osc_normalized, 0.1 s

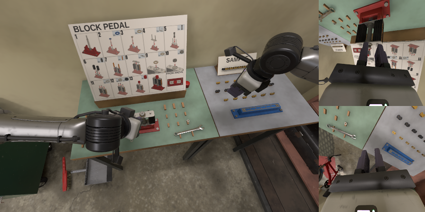R 480 -317 203, 13 12 -98, 66 -75 0, 17. L 433 49 158, 48 -28 -83, 50 87 0, 21. Base. Head -8 60. Camera 226 -10 603, 49 -7 -87, -14 -99 0

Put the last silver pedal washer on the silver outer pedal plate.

[0.000, 0.000, 0.000, 0.000, 0.000, 0.000, 0.63, -0.028, 0.049, -0.068, -0.050, -0.058, -0.204, 0.56, 0.000, 0.000, 0.000, 0.000, 0.000]
